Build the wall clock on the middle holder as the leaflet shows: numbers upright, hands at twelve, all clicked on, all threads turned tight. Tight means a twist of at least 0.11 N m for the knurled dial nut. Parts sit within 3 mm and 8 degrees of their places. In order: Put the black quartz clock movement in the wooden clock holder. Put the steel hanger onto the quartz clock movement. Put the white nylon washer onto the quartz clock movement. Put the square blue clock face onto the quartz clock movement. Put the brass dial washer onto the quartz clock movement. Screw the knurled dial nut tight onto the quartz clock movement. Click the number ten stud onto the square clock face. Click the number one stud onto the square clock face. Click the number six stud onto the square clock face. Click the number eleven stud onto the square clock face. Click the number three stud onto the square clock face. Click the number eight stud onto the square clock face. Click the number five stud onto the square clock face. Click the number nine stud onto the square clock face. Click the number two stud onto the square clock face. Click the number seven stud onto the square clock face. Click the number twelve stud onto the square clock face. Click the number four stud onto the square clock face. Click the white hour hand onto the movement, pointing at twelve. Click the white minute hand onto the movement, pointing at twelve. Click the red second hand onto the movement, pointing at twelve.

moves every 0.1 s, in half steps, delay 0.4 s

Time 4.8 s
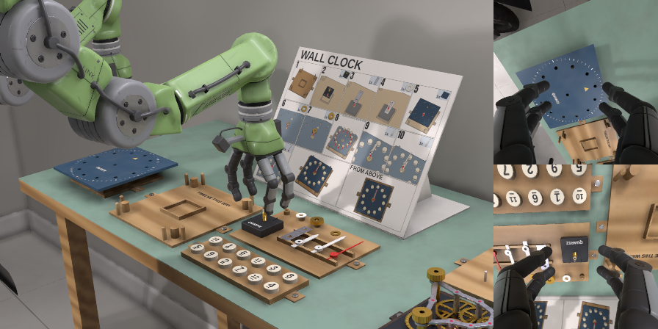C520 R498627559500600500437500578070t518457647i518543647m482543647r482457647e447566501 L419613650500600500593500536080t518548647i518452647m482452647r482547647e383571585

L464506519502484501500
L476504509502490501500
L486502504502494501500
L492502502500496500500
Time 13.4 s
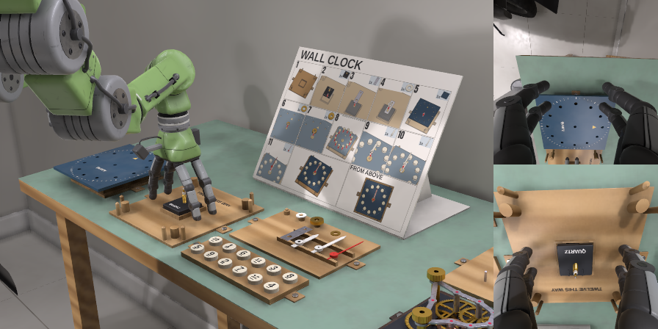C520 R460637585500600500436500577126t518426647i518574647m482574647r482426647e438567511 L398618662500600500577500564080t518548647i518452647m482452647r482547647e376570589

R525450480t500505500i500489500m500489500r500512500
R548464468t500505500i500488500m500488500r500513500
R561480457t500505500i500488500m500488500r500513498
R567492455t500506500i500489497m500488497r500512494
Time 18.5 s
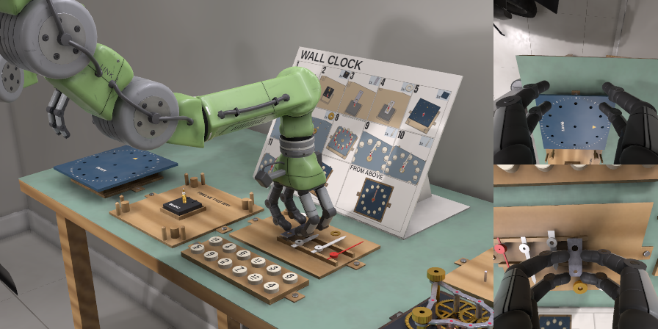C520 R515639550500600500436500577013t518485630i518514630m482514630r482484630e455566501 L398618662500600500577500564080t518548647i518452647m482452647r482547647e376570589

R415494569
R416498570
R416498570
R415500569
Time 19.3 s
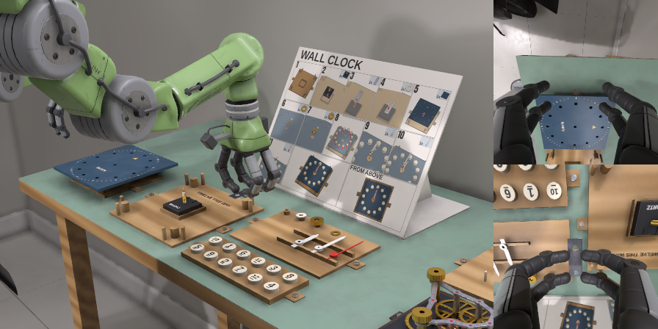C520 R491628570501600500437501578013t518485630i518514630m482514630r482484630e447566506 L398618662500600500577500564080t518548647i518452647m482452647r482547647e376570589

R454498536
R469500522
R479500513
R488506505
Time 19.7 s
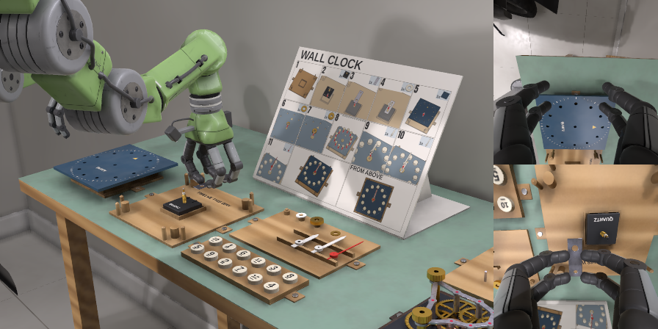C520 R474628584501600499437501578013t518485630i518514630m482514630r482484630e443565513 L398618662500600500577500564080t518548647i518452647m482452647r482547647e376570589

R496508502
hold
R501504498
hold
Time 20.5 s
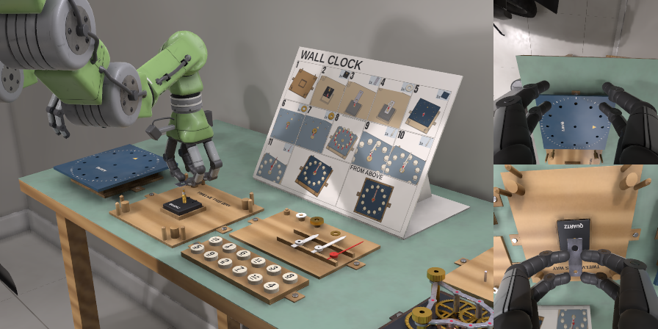C520 R466630591500600500438500578013t518485630i518514630m482514630r482484630e441564517 L398618662500600500577500564080t518548647i518452647m482452647r482547647e376570589

R500512496500496500500
R499512497
R499512497
R499512497
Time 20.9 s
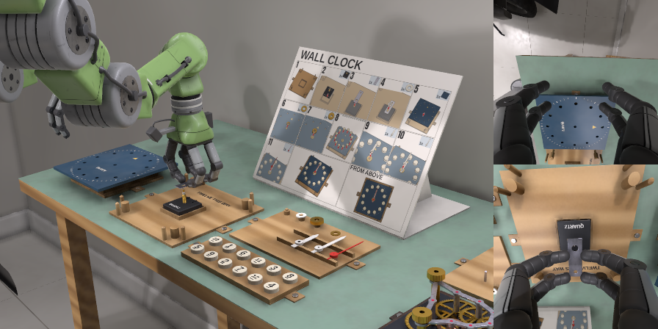C520 R467631591500600500437500578013t518485630i518514630m482514630r482484630e442564517 L398618662500600500577500564080t518548647i518452647m482452647r482547647e376570589

R499510497
R499508497
R499506497t500503499i500496499
R499504497
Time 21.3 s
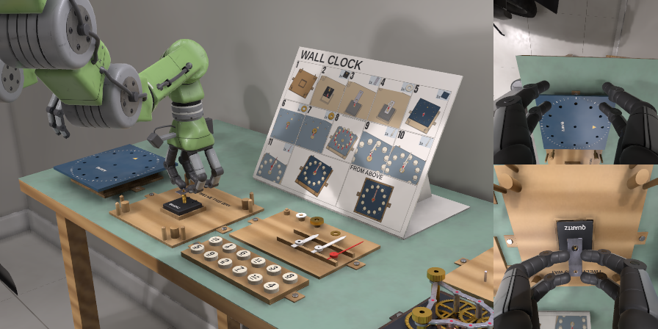C520 R466634590500600500436500577013t518485630i518514630m482514630r482484630e442564517 L398618662500600500577500564080t518548647i518452647m482452647r482547647e376570589

R499502497
hold
hold
hold
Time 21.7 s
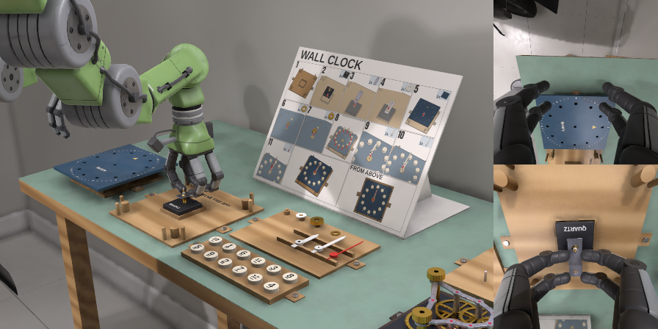C520 R466636590500600500436500577013t518485630i518514631m482514631r482484630e442564518 L398618662500600500577500564080t518548647i518452647m482452647r482547647e376570589

R501504498
R501508498
R499510497
R499508497
R499506497
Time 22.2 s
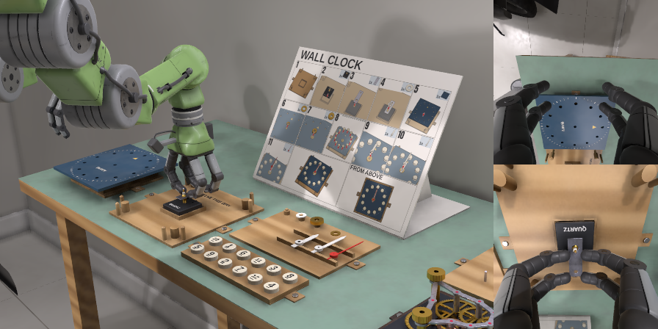C520 R466636590500600500436500577013t518485631i518515631m482514631r482485630e442565517 L398618662500600500577500564080t518548647i518452647m482452647r482547647e376570589

hold
R499500497
hold
hold
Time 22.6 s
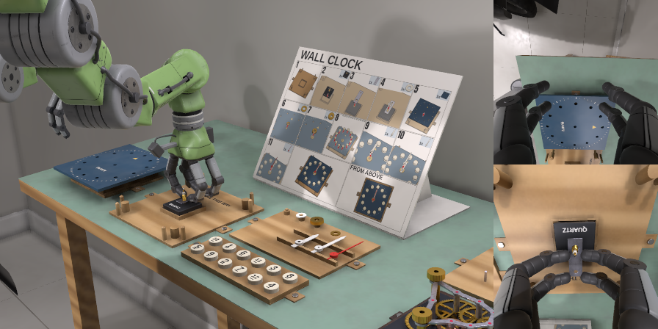C520 R466638591500600500436500577013t518485631i518515631m482514631r482485630e442565518 L398618662500600500577500564080t518548647i518452647m482452647r482547647e376570589

Rt500501499i500498499m500497499r500503499
Rt500501500i500499500m500499500r500501500
Rt500499500i500501500m500501500r500499500
Rt500498500i500502500m500502500r500498500
Rt500497500i500503500m500503500r500497500
Rt500496500i500504500m500504500r500496500
Rt500494500i500506500m500506500r500495500
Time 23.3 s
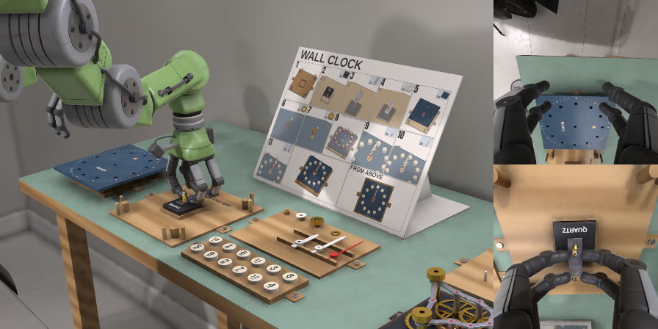C520 R466638591500600500436500577013t518485631i518515631m482514631r482484631e442565518 L398618662500600500577500564080t518548647i518452647m482452647r482547647e376570589

hold
Rt500497500
hold
hold
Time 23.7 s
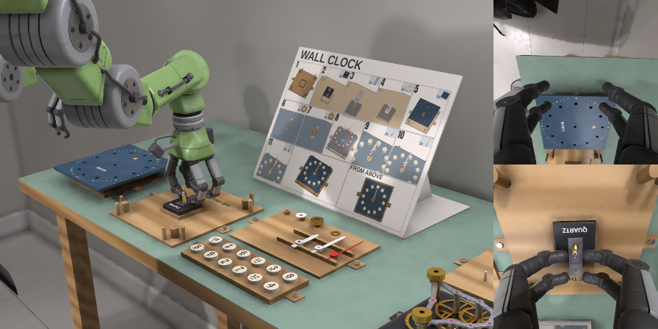C520 R466638591500600500436500577020t518482631i518518631m482518631r482481631e442565518 L398618662500600500577500564080t518548647i518452647m482452647r482547647e376570589

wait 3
R499488497502498501500
R499468497502496501500
R511450493500490500500
R530444485501480498500
R555452476501474498500
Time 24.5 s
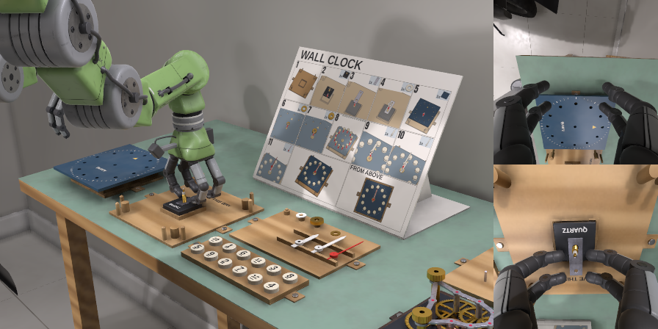C520 R466638591500600500436500577028t518478631i518522631m482522631r482478631e442565518 L398618662500600500577500564080t518548647i518452647m482452647r482547647e376570589

R580474465501474498500
R597490459501474498500
R602498459501474498500
R603498460501474498500
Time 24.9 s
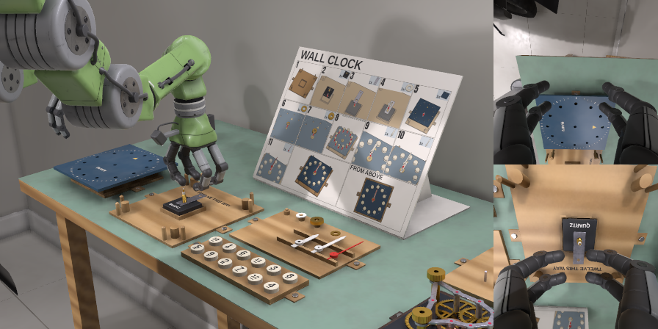C520 R469630590500600501430500572028t518478631i518522631m482522631r482478631e442564516 L398618662500600500577500564080t518548647i518452647m482452647r482547647e376570589

R602500459501474498500
R600500458502474497500
R598502457502474497500
R589510461502474497500
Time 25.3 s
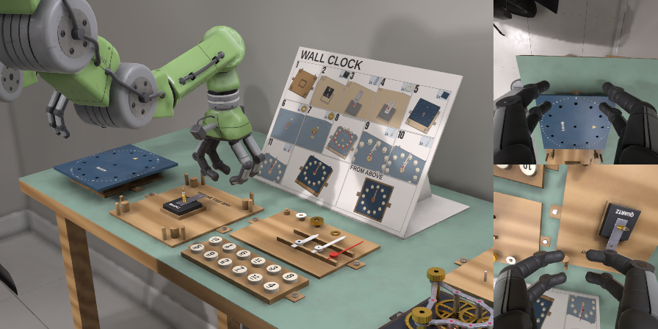C520 R487627583501600502418499557028t518478631i518522631m482522631r482478631e448563514 L398618662500600500577500564080t518548647i518452647m482452647r482547647e376570589

R571526469501474498500
R543536481501478498500
R518538492501484498500
R502530497501492498500
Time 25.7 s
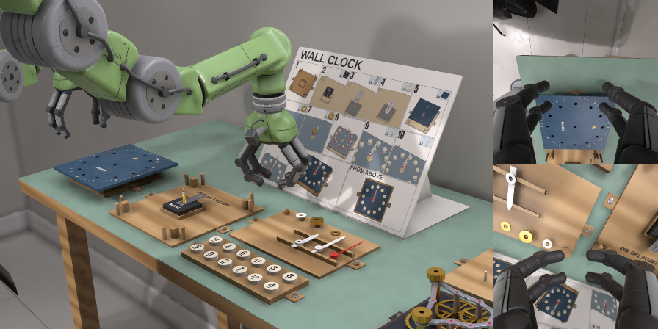C520 R508627575501600504409499541028t518478631i518522631m482522631r482478631e457561513 L398618662500600500577500564080t518548647i518452647m482452647r482547647e376570589

R497522498501496498500
R497514498
R499508497
hold
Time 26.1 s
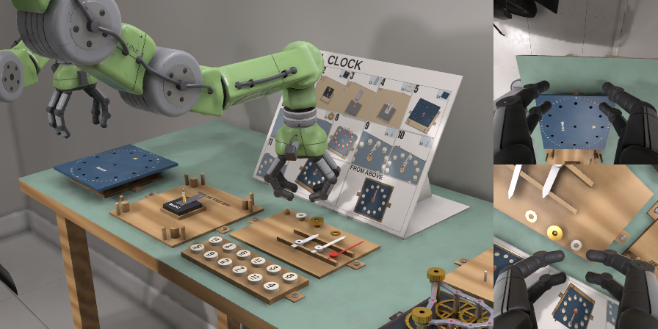C520 R519634571501600505404499526028t518478631i518522631m482522631r482478631e463559514 L398618662500600500577500564080t518548647i518452647m482452647r482547647e376570589

hold
hold
R498508499
R498516499
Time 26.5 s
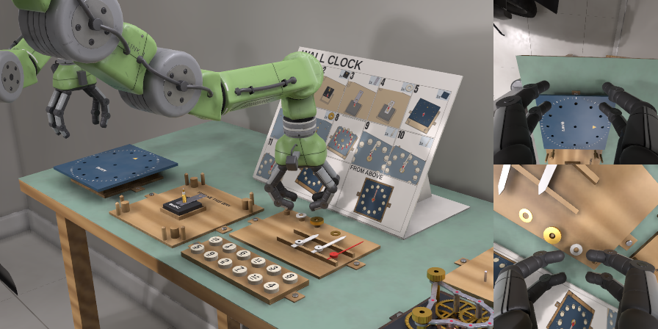C520 R518637571501600505403500525028t518478631i518522631m482522631r482478631e464559514 L398618662500600500577500564080t518548647i518452647m482452647r482547647e376570589

R498516499
R499510497
R499504497
hold
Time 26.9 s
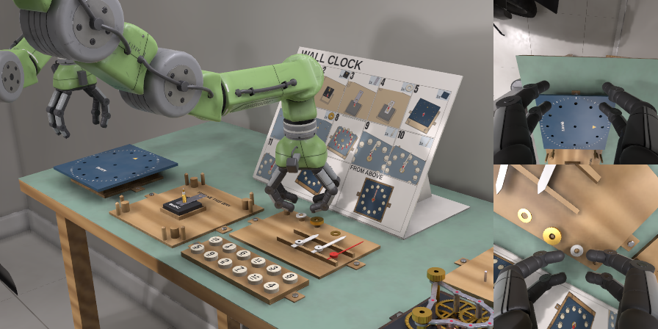C520 R518639571501600505403500525028t518478631i518522631m482522631r482478631e464559514 L398618662500600500577500564080t518548647i518452647m482452647r482547647e376570589

hold
hold
Rt500507500i500494500m500494500r500506500
Ri500489500m500489500r500511500
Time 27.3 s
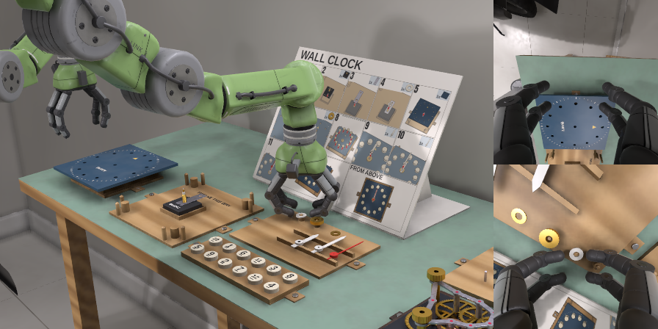C520 R518641571501600505403500525028t518478631i518522631m482522631r482478631e464559515 L398618662500600500577500564080t518548647i518452647m482452647r482547647e376570589

Ri500493500m500495500
Rt500503500i500494500m500494500r500505500
Rt500498499i500499499m500499499
Rt500500498i500495497m500495497r500502498
Rt500501498i500494496m500495497r500504497
Rt500503499i500493497m500494498r500505497
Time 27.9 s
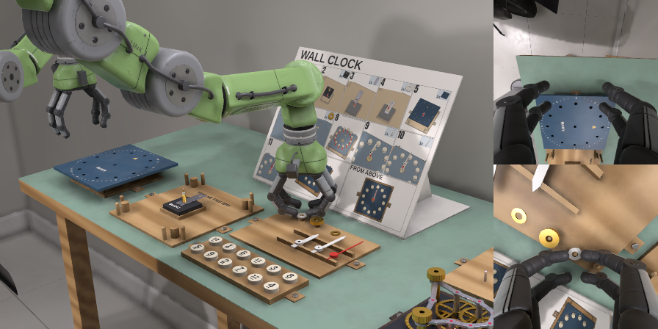C520 R518641571501600505403500525014t518484631i518515631m482514631r482487631e464559515 L398618662500600500577500564080t518548647i518452647m482452647r482547647e376570589

hold
Rt500504499i500492497m500496499r500504499
R499494497t500505498i500491496m500496498r500504499
R499484497t500506498i500490496m500496499r500505499
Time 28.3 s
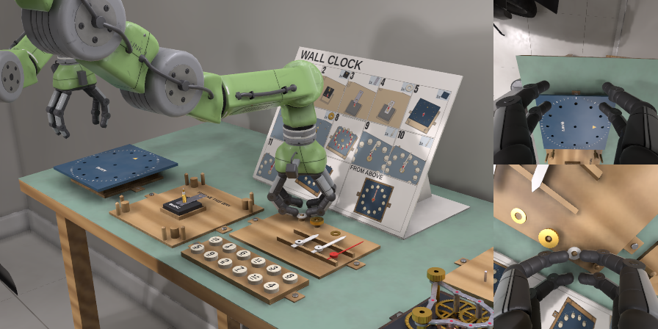C520 R518641571501600505403500525013t518484629i518513630m482510629r482490629e464559515 L398618662500600500577500564080t518548647i518452647m482452647r482547647e376570589

R499464497t500507497i500489495m500495498
R494444499r500504498
R471440506
R435456521 L498498496
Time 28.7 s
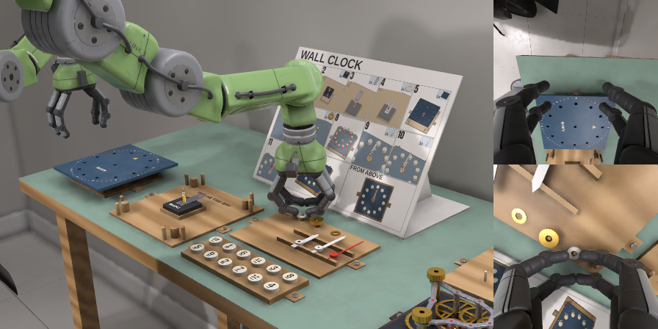C520 R518640571501600505403500525012t518484630i518512631m482506628r482493628e464559515 L398618662500600500577500564080t518548647i518452647m482452647r482547647e376570589

R407476530t500506496i500491495m500497498r500503498
R397490536i500491496m500497499r500503499
R397498536t500506497i500492496m500498499r500502499
R397502536
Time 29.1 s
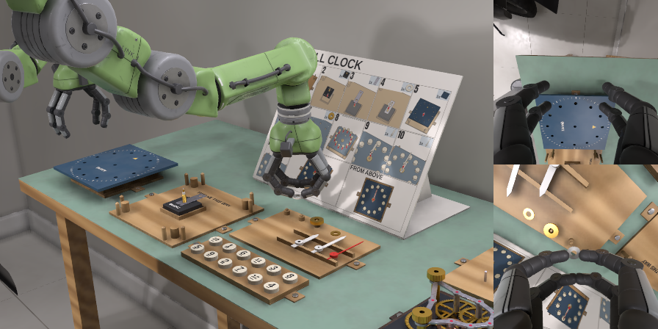C520 R515630572502600505403500525012t518484631i518512631m482506628r482494628e461560513 L398618662500600500577500564080t518548647i518452647m482452647r482547647e376570589

R398500534t500505497
R398498534i500492496m500498499r500501499
R402500531i500493496m500499499
R407500530r500501500
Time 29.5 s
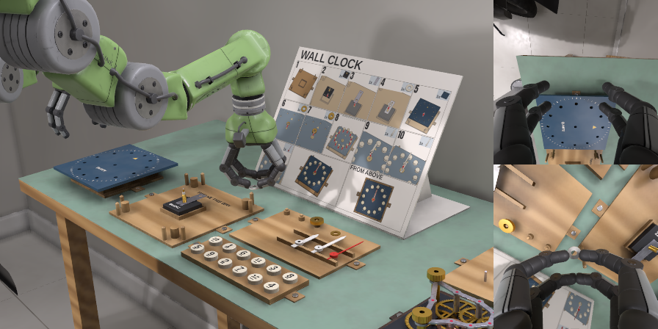C520 R494628580502600505403501525012t518484631i518512631m482506629r482494628e451563512 L398618662500600500577500564080t518548647i518452647m482452647r482547647e376570589

R424500524
R444498517i500491496m500497499r500503499
R467502509i500491495
R484506504t500506497
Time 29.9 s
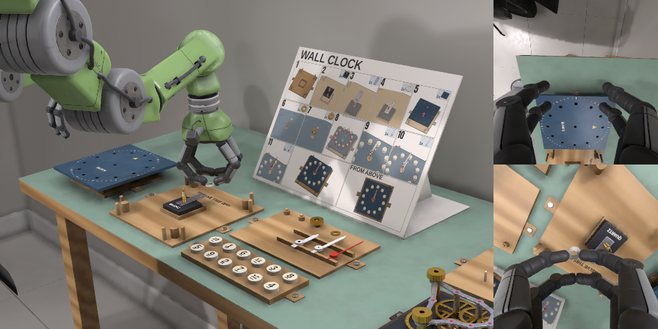C520 R473628587502600505403501525012t518484631i518512631m482506629r482493628e443565512 L398618662500600500577500564080t518548647i518452647m482452647r482547647e376570589

R496510500t500505497
R499508497502500501500i500492496m500498499r500502499
R499504497i500493496m500499499r500501499
Rt500504498
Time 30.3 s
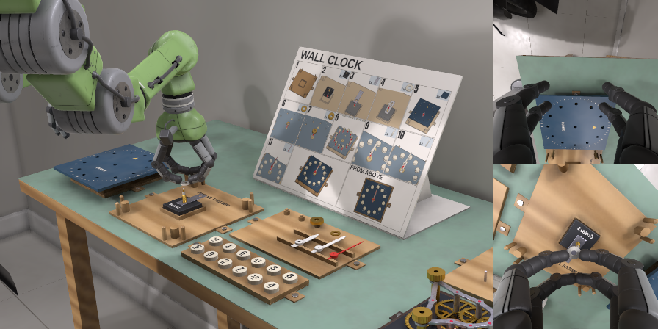C520 R463629590502600505403501525012t518484631i518512631m482506629r482494629e439565513 L398618662500600500577500564080t518548647i518452647m482452647r482547647e376570589

Ri500493497r500501500
hold
Rt500505497i500492496m500498499r500502499
R499502497
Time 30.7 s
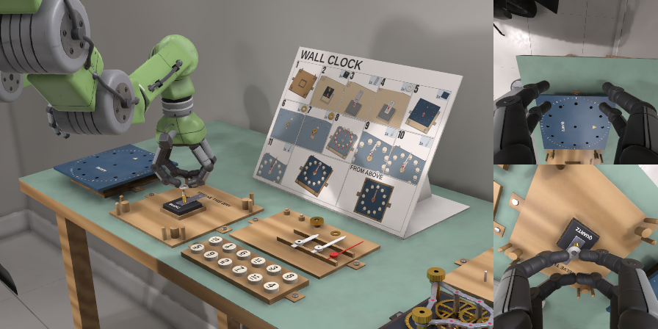C520 R463630591501600505403500525012t518484631i518512632m482507629r482493629e439565513 L398618662500600500577500564080t518548647i518452647m482452647r482547647e376570589

R498506499i500493496
R497510501r500501499
R497514501
R498516499
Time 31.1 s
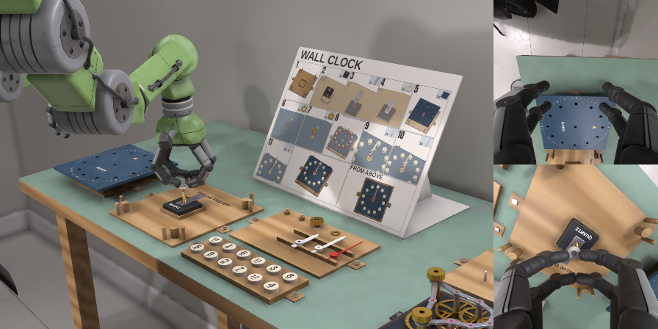C520 R463630591501600505403500525012t518484631i518512632m482507629r482493629e439565513 L398618662500600500577500564080t518548647i518452647m482452647r482547647e376570589

R499514497
R500512496
R500516496
R499516497i500492495r500502499
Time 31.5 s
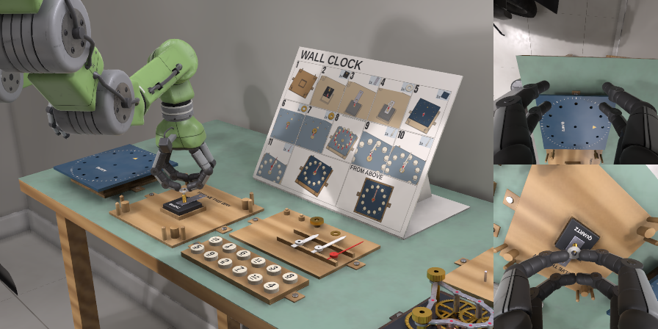C520 R462633591501600505403500525012t518484631i518512632m482506629r482493629e439566514 L398618662500600500577500564080t518548647i518452647m482452647r482547647e376570589

R499512497
R501508498
R499506497r500503499
R499504497
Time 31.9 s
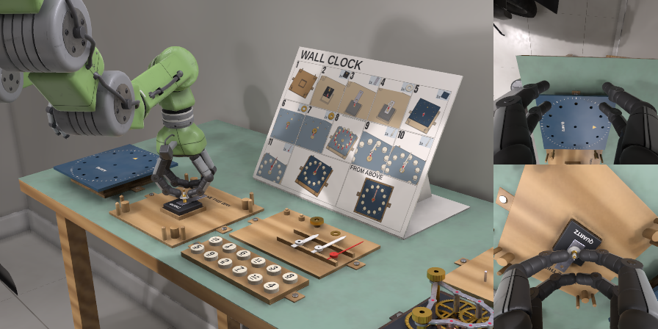C520 R462636591501600505403500525012t518484631i518512632m482506629r482493629e439566514 L398618662500600500577500564080t518548647i518452647m482452647r482547647e376570589

hold
hold
Rt500504498i500494497r500502499 L501518498
Rt500501499i500498499m500499500r500501500 L502538497
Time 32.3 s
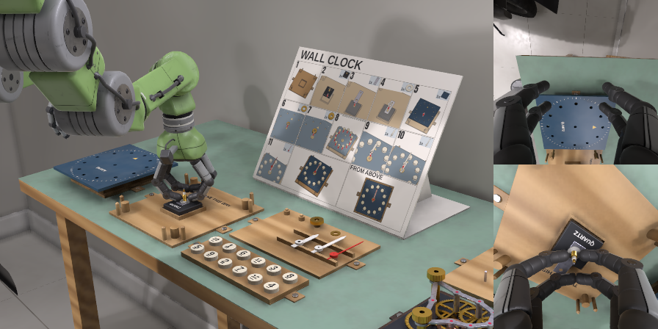C520 R462638591501600505403500525012t518484631i518512632m482506629r482493629e439566514 L398618662500600500577500564080t518548647i518452647m482452647r482547647e376570589

Rt500499500i500501500m500501500r500499500 L502544497
R499496497t500498500r500498500 L501536498502500501500
R499482497500496500500t500497500i500503500m500502500r500498500 L501526498
R501464498500490500500t500496500i500505500m500506500r500494500 L500518496
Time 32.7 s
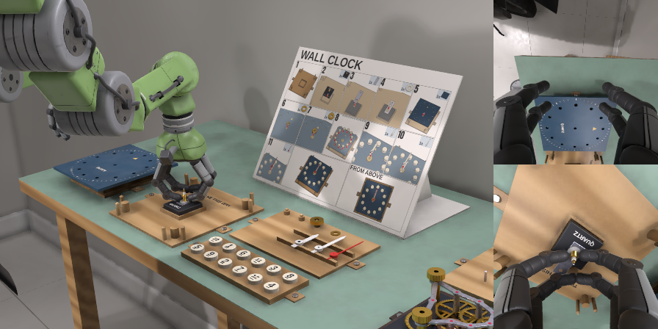C520 R462638591501600505403500525012t518484631i518512631m482507629r482494629e439566514 L398621662500600500577500564080t518548647i518452647m482452647r482547647e376570589

R500454500500478500500t500493500i500509500m500513501r500487501 L499508497
R495454501497468501500t500489500i500513499m500518501r500482501 L499504497
R489464507497462501500t500486503i500516501m500520503r500480503
R481474517497460501500t500486508i500518508m500520509r500480509
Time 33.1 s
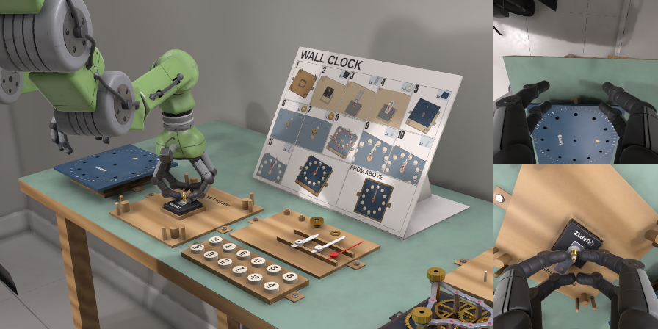C520 R462635591501600505402500522017t518481631i518514631m482509629r482491629e439566514 L398629662500600500577500564080t518548647i518452647m482452647r482547647e376571588

R468484528498460499500t500483515i500515514m500516515r500484515
R459488536498460499500t500484513i500517514m500518514r500482514
R454494540498460499500t500491507i500511508
R453496542497460501500
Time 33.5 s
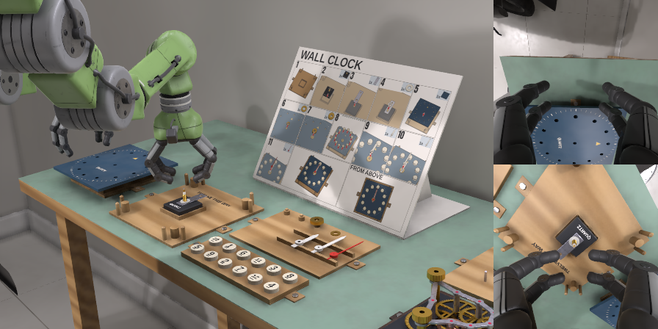C520 R461628592500600504400500500043t518469633i518528632m482527631r482473631e439564515 L398630662500600500577500564080t518548647i518452647m482452647r482547647e376571588

R454498540497460501500
R458496538500460500500
R460498535500462500500t500499500
R462498534500466500500
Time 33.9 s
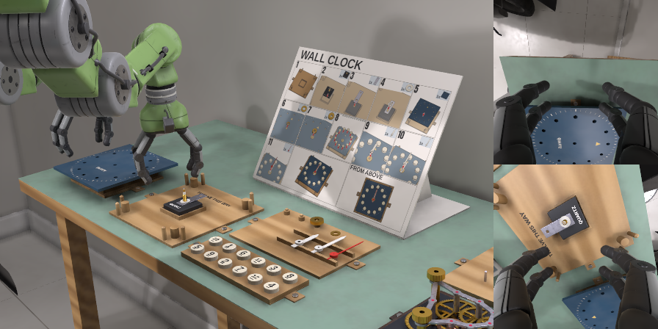C520 R452626600500600502404500472078t518452647i518547646m482547646r482453646e438561522 L398630662500600500577500564080t518548647i518452647m482452647r482547647e376571588

R471502523500472500500
R484506512501480498500
R495512501500488500500
R499512497
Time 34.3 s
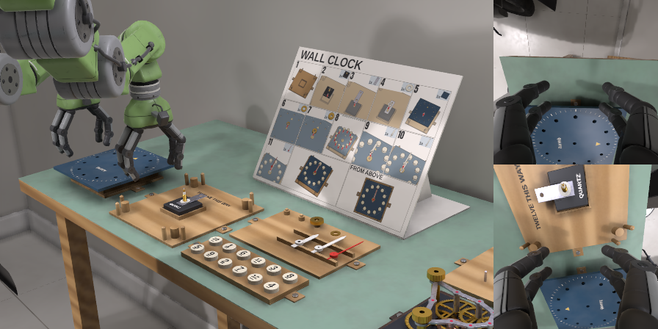C520 R444626609499600500416499446079t518452647i518547646m482548647r482452647e435556531 L398630662500600500577500564080t518548647i518452647m482452647r482547647e376571588

R502510497
R501506498
hold
hold
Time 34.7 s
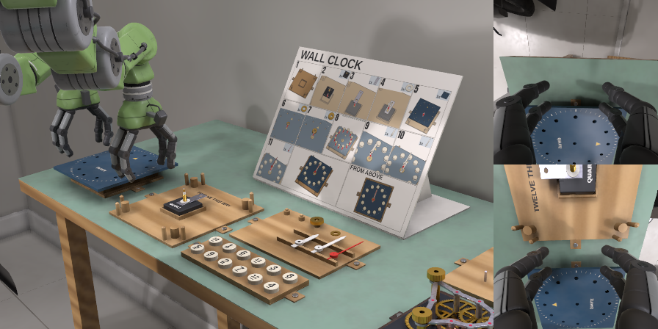C520 R441628611500600500423499436079t518452647i518547646m482548647r482452647e434554535 L398630662500600500577500564080t518548647i518452647m482452647r482547647e376571588

hold
R500506496 L499506497
R501514498 L502512497
R501520498501502498500 L502518497
R497518501 L502518497
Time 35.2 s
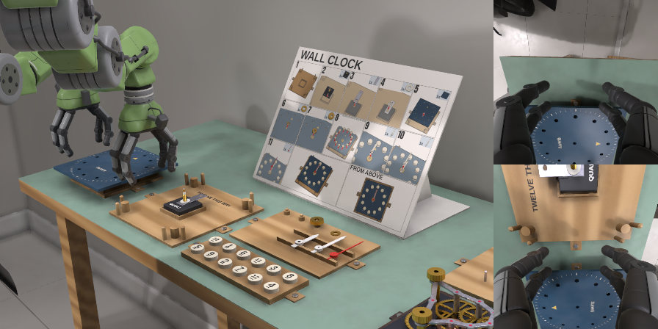C520 R441630612499600500423499436079t518452647i518547646m482548647r482452647e434553535 L398630662500600500577500564080t518548647i518452647m482452647r482547647e376571588

R496514500 L501514494
R496508502 L505508491
R494502503 L506502490
R493500505 L507498488
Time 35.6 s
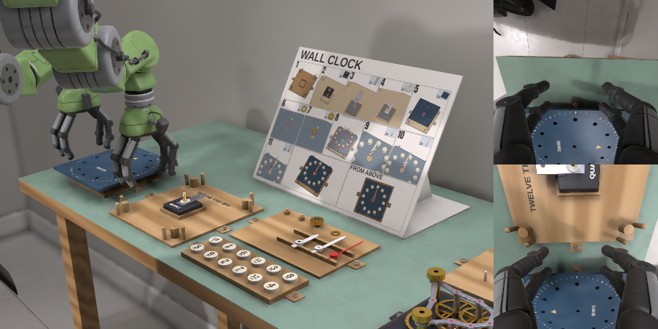C520 R441632612500600500423500437079t518452647i518547646m482548647r482452647e434553536 L399632662500600500577500564080t518548647i518452647m482452647r482547647e376571588

R493498505 L506496490
R493496505 L506498490
L506500490
R495492504 L506498490
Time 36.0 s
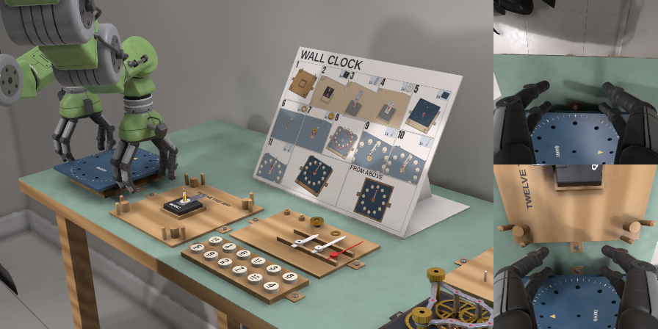C520 R440635613500600500423500437079t518452647i518547646m482548647r482452647e434553538 L399635661500600500577500564080t518548647i518452647m482452647r482547647e376571587

R495478504 L506482490r500501500
R497462501 L508466486
R513452482 L523460465
R532458456m500500499e512516454 L543466441e502506485
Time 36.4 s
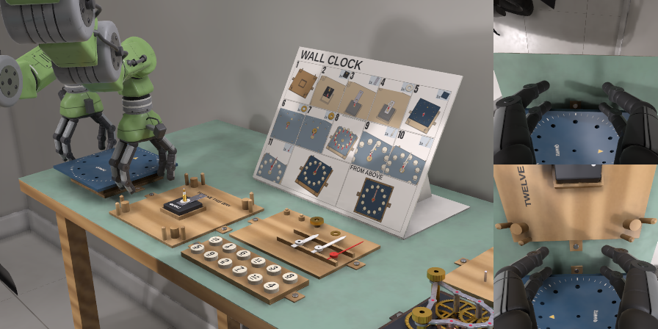C520 R440635613500600500422500437079t518452647i518547646m482548647r482452647e434552539 L400634661499600501577500564080t518548647i518452647m482452647r482548647e376572586

R547472437r500501499 L557478424
R553484431 L564492417r500501499
R556494430m500501500 L566500413
R555494432r500501500 L564500417
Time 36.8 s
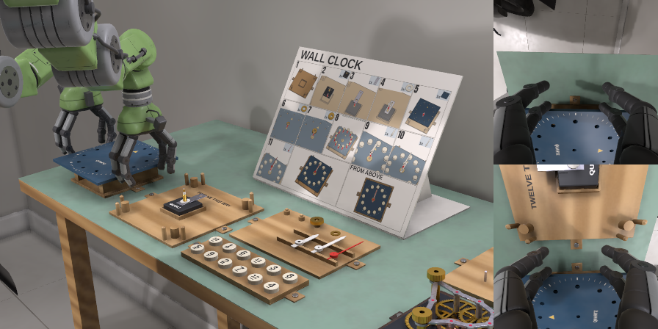C520 R441630612501600500423500437079t518452647i518547646m482548647r482452647e434554535 L401629659499600501577500564080t518548647i518452647m482452647r482548647e376572585

R555494432 L564500417
R555494432500498500500 L564500417m500500499
R556496430 L565500415
R554494430 L565500415r500501500
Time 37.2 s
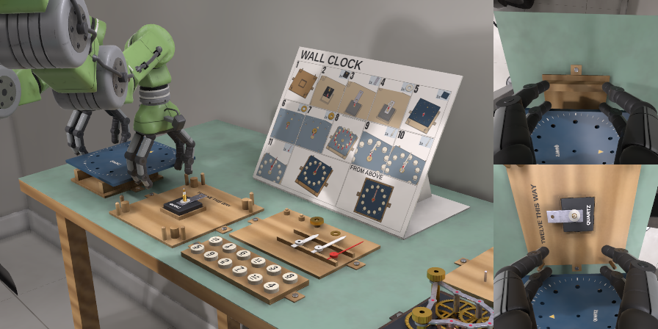C520 R452627598500600500423500437079t518452647i518547646m482548646r482452646e437559522 L412626645499600502577500564080t518548647i518452647m482452647r482548646e377574577

R554494430 L565498415
R553496431 L563498418
R545496441r500501501 L555498428r500502501
R536496454 L545498441m500500501
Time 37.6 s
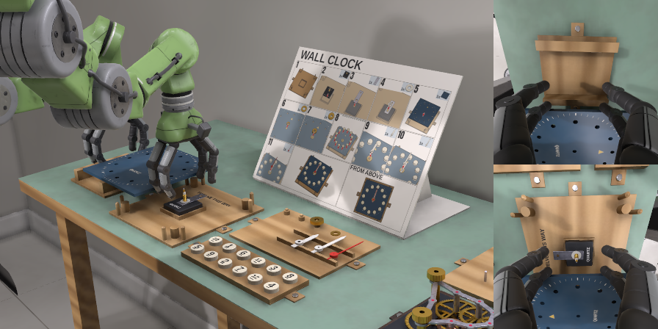C520 R466627581500600500423500436079t518452647i518547646m482548646r482452646e439563507 L426626629499600501577500564080t518548647i518452647m482452646r482548646e377576569

R522496469 L533500454
R515498478 L524502465r500501500
R506500490m500500501 L517502475
R500502496 L513504482m500499500
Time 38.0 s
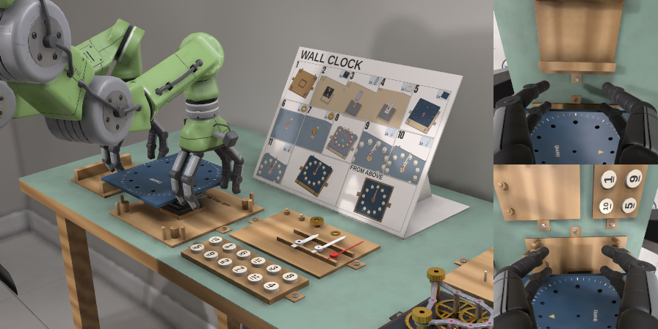C520 R476627569500600500423500436079t518452647i518547646m482548646r482452646e440565500 L436626616499600502577500564080t518548647i518452647m482452646r482548646e378576567

R497502501 L508504486
R496502502 L506504490
Rr500500499
R493498505
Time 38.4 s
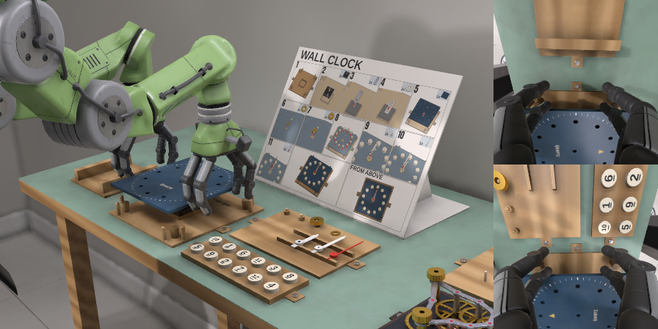C520 R481627563501600500423500436079t518452647i518547646m482548647r482452647e440565497 L441627610499600501577500564080t518548647i518452647m482452647r482548647e379576566

Rm500499499
hold
hold
L504498493
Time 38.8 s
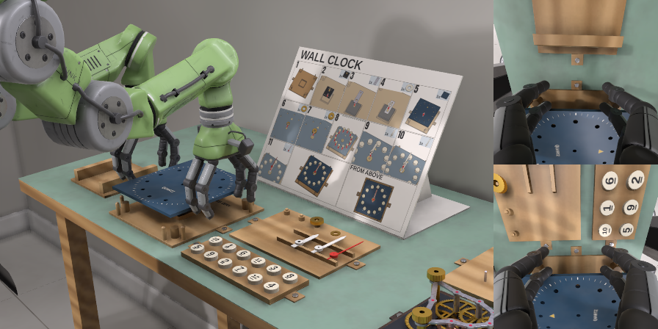C520 R482628562501600500423500436079t518452647i518547646m482548647r482452647e440565497 L442628610499600501577500564080t518548647i518452647m482452647r482548647e379576565

R493498508 L504500493m500499499r500501499
R493502508 L504504493
R493506505 L502506492
R493508505 L502510492
R493510505 L503512490
R494510506m500501500r500501501 L505510491m500499500r500501500
